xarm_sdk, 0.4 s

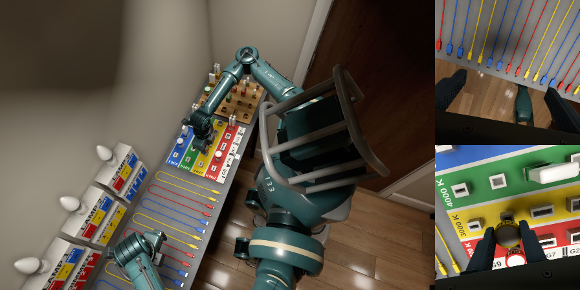R 397 -157 79, -1 0 -100, -10 -99 0, 33. L 394 313 234, 0 0 -100, 0 -100 0, 110. Base. Camera 169 322 1045, 16 -46 -87, -96 -27 -4
right.set_servo_cartesian([397.5, -157.0, 78.8, -179.8, 0.3, -5.9])
right.set_gripper_position(258)
left.set_servo_cartesian([394.2, 313.4, 233.9, -180.0, 0.0, 0.0])
left.set_gripper_position(850)
base.move(0.0, 0.0, 0.0)

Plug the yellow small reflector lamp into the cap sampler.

right.set_servo_cartesian([397.7, -157.5, 74.6, -179.8, 0.3, -6.3])
right.set_gripper_position(0)
left.set_servo_cartesian([394.1, 313.6, 233.7, -180.0, 0.0, 0.0])
base.move(-0.1, 0.1, 0.0)
